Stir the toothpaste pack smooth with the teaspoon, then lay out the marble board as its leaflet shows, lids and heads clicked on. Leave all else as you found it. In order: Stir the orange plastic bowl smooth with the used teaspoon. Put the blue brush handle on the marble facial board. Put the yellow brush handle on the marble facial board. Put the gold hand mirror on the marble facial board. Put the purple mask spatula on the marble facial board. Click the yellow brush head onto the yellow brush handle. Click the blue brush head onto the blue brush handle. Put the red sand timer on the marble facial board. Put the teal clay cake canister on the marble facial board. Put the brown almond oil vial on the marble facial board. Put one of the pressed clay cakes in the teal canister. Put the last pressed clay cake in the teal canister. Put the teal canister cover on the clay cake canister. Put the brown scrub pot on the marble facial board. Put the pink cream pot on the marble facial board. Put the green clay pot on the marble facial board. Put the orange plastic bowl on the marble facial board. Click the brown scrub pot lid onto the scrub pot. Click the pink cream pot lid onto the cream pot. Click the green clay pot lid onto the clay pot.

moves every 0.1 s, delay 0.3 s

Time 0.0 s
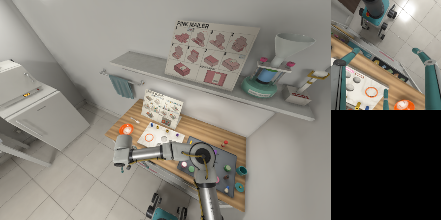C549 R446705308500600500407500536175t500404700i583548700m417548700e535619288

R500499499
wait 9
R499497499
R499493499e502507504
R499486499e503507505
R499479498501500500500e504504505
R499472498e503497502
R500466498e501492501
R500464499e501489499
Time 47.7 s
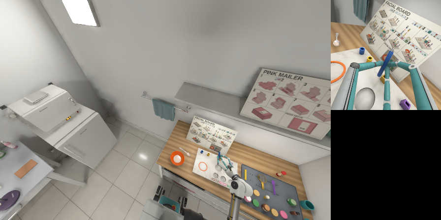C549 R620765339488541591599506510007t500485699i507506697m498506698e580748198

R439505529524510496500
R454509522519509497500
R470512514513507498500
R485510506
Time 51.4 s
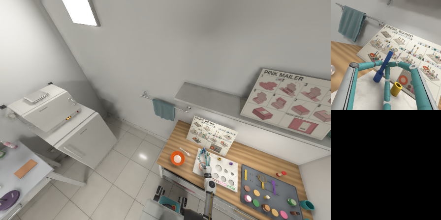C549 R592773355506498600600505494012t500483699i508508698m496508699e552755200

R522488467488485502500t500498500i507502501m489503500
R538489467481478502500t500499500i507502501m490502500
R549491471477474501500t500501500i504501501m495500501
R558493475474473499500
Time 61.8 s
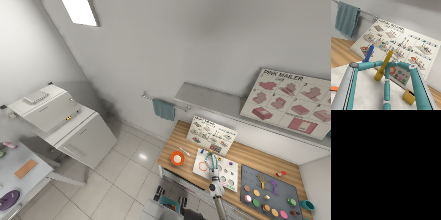C549 R607773348506502600600507494010t500483698i507506698m497507699e589742189

R498495492t500498500m498500500
R500492486499500500500t500498500i502501500m497501500
R508488477494498499500t500492500i509504501m487505500
R519486470488497498500t500486501i515507502m480508501e458509478
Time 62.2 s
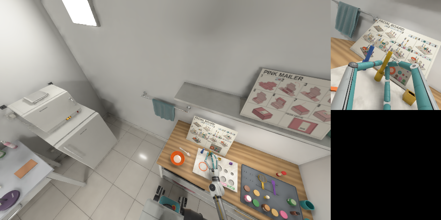C549 R607773348506502600600507494014t500481698i509507697m495508699e589742189

R535487466481495496500t500482501i518509502m478509501e466506483
R551490465475495495500t500482500i518510501m481509500e499496489
R564493467471494495500t500486500i514508500m486507500e534483495
R570495470469494495500t500494500e560471498
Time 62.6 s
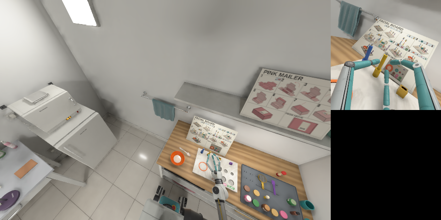C549 R610770341504509599600506496040t500469699i521513699m479514699e582743184

R571494472468494495500t500500501i504502500
R570493473468493494500t500502500e575456509
R570493474468493494500e575451515
R569493474468493494500
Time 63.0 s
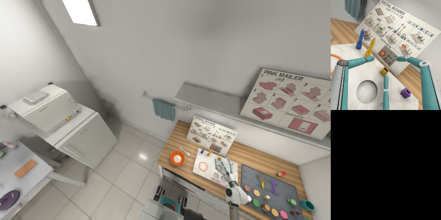C549 R629771331498538592600500502076t500454699i537522699m463522700e586740182

R569493475468493495500
R569493475468493495500
R569493475468493495500
R569493474468493494500
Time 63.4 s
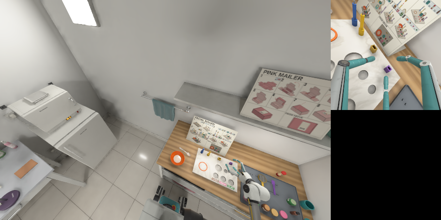C549 R650772322495567574599496511075t500456699i538522699m462522700e608726185

R569493474469493494500
R568494474469494494500
R565498475470494495500
R562504477470494495500
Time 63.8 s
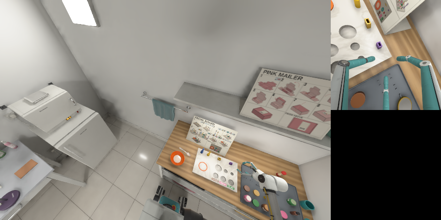C549 R671772313495588546598495520075t500456699i538522699m462522700e627709197

R550510482474494495500
R534514489479495496500
R518512494486496496500
hold
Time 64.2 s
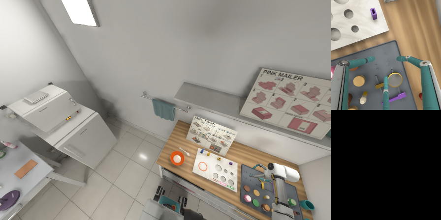C549 R693774303497599516596499528075t500456699i538522699m462522700e634701218

R501503499
R499500499499500499500
R498500500
hold
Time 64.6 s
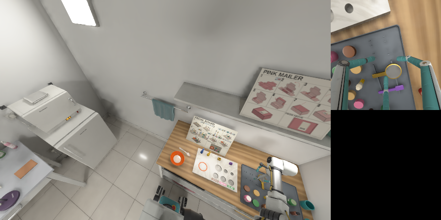C549 R700777299500600500595500532075t500456699i538522699m462522700e633700234

hold
B501496500
B504486500
B507474500
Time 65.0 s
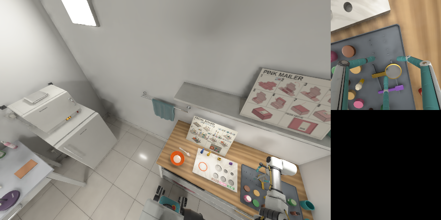C549 R700778299500600500595500532075t500456699i538522699m462522700e633700235

B509468499
B507473499
B504486500
hold
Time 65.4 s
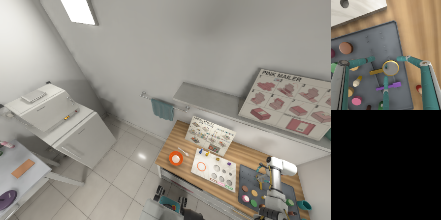C549 R703777298501600500595500532075t500456699i538522699m462522700e635700234

hold
hold
hold
hold
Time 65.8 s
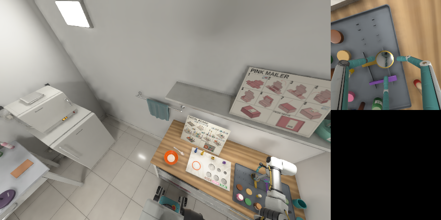C548 R697779300499600500595501531075t500456699i538522699m462522700e629700236

hold
hold
hold
hold
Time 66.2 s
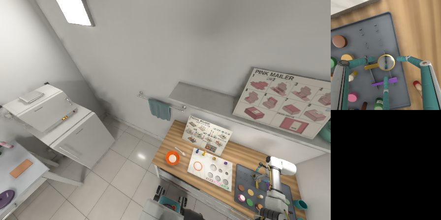C549 R700778299500600500595500532075t500456699i538522699m462522700e634700234

hold
hold
hold
hold
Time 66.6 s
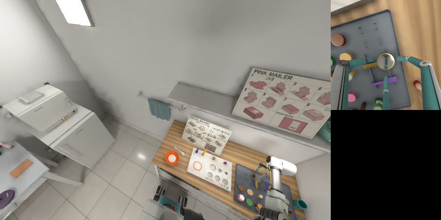C549 R700778299500600500595500532075t500456699i538522699m462522700e633700235

R497505498
R497513498
R497522498
R498526498
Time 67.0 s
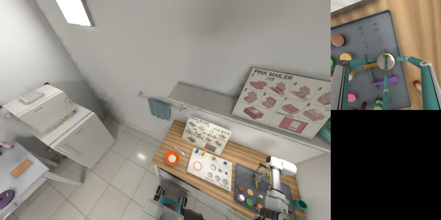C549 R700778299500600500595500532075t500456699i538522699m462522700e633700235

R498522499
R498515499
hold
hold
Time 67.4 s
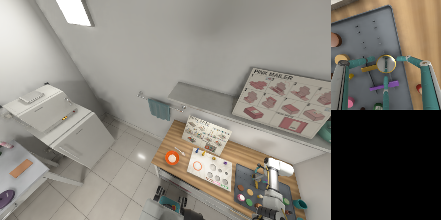C549 R700785299500600500595500532075t500456699i538522699m462522700e632702236

hold
Rt500503500i498498500m502498500
Rt500505500i496497500m504497500
Rt500505500m504497500
Rt500505500i496498500m504497500
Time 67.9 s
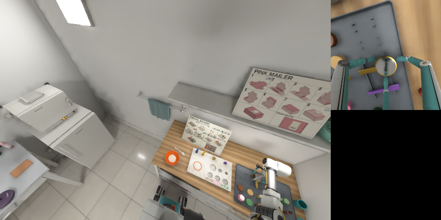C549 R700788299500600500595500532075t500456699i538522699m462522700e631704237

Rt500505500i496498500m504497500
Rt500505500i496498500m505497500
Rt500502500i498499500m503499500
Rt500506499i492495498m509495498
Rt500511497i485491496m515491496
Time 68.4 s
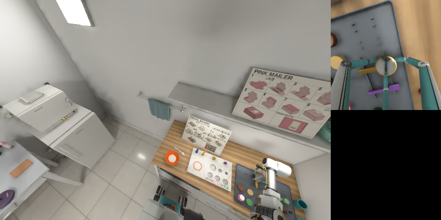C549 R700788299500600500595500532063t500463700i533519700m467519700e631704237

Rt500513497i483490496m517490496
Rm516490496
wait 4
R498497498
hold
hold
hold
R497490499501500499500
R495481499503498498500
R490467500509494496500
R484455501515489494500
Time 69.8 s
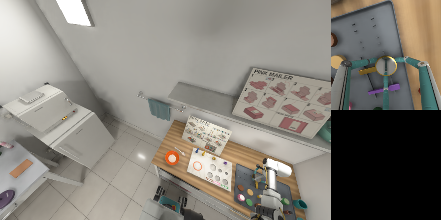C549 R700788299500600500595500532060t500464699i532519699m468519699e631704237

R478445502521485493500
R472438504525482493500e509470416
R467441507525483494500e508457422
R464449510524485495500e506452434
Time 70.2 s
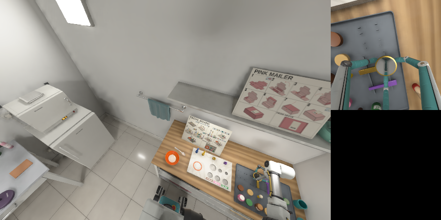C549 R698779300504599510592492538060t500464699i532519699m468519699e633703226

R462459513522487496500e502458448
R455470518523489497500e490493457
R445480522525490497500e475533461
R437490523528492497500
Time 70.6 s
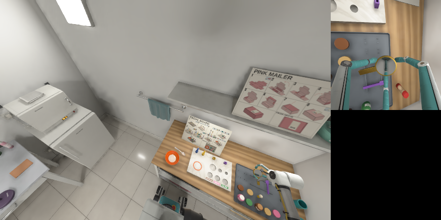C549 R689762304508593536584474549060t500464699i532519699m468519699e635691201

R433496523530495497500
R432499523531498497500
R430501525531502497500
R429503527531505496500
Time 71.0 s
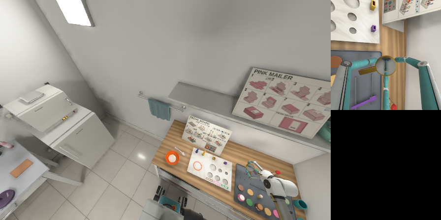C549 R672755313505580560577458548060t500464699i532519699m468519699e630695187

R427503529531508496500
R426503529531511495500
R428502529530513494500
R430503529528514494500
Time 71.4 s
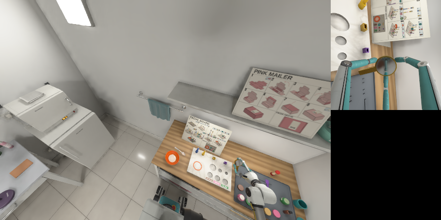C549 R651755323509556582576442530060t500464699i532519699m468519699e611719179

R432503529527516492500
R437505528525516492500
R449509522520514493500
R465511514514510495500
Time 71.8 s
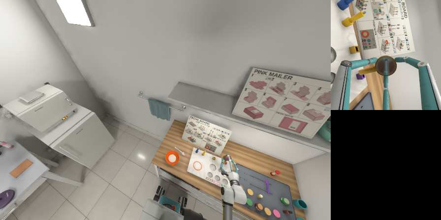C549 R631754332524527593574433500060t500464699i532519699m468519699e574746184

R481509507508506497500
hold
hold
hold
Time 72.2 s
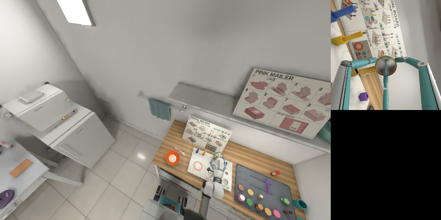C549 R618756338538505592567430476060t500464699i532519699m468518699e539754197

hold
hold
hold
R499499500
R500500500
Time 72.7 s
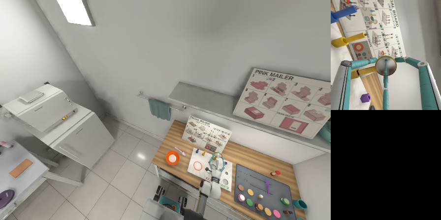C549 R617757339540503592567430473060t500464699i532519699m468518699e535753198

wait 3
R499499500i485490497m516489496
R499500501501500499500
R499502501501500498500
R499504502
R499505501501500498500
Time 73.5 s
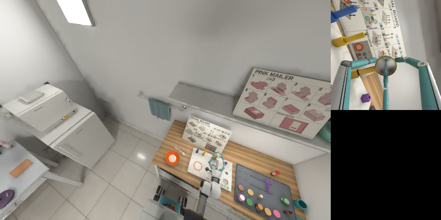C549 R617757339540503592567430473060t500464699i532519699m468518699e535754199

R499505501501500499500
R499505500
R499505500
R499505499
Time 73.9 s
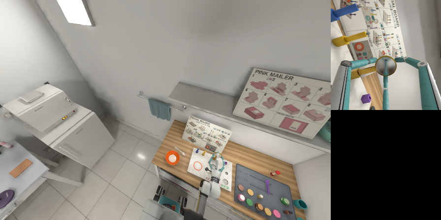C549 R617758340540501592565430472060t500464699i531518699m468518699e535754199

R499506499
R499506499
R499506500
R499505500
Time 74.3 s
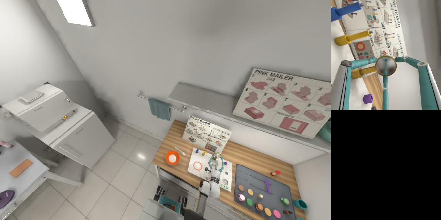C549 R617760340540501592565429472060t500464699i532518699m468518699e536754198

R499505500
R499505500
R499505500
R499505500
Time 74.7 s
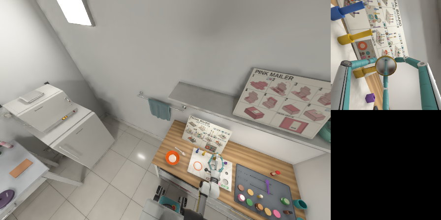C549 R618762340540500592565430472060t500464699i531518699m468518699e537754198

R499504500
Rt500512498i486489496m516490496
hold
hold
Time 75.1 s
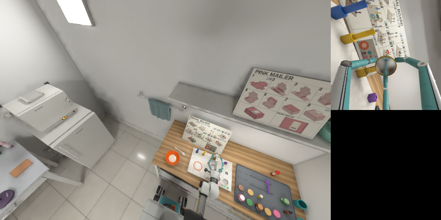C549 R618764340540501592565429472060t500464699i531518699m468518699e537754198

R499499499t500508499i490493498m511493498
R498499498t500502500i497498500m503498500
Rt500499500i500501500m499500500
Rt500499500i501501500m499501500
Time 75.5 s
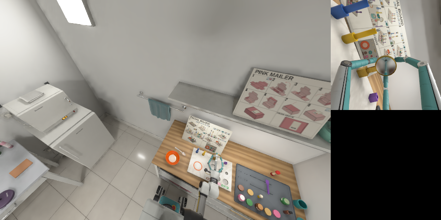C549 R618765340540500592565429472060t500464699i532518699m468518699e537754198

Rt500498500i501501500m498501500
R499499499t500498500i502501500m498501500
R497499494t500496500i504502500m496502500
R496499487499500501500t500503500i497499500m503499500
R503499475495498506500t500509500i491495500m509495500
